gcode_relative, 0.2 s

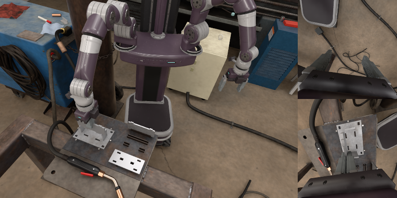R 524 -314 800, 1 0 -100, -93 37 -1, 6. L 281 385 823, 0 0 -100, 0 100 0, 94. Base. Camera 1017 -122 1528, -67 7 -74, 2 100 8

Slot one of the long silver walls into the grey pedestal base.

T1 G91 G1 X-0.6 Y-11.2 Z-24.7 A0.0 B0.0 C0.0 S0.3
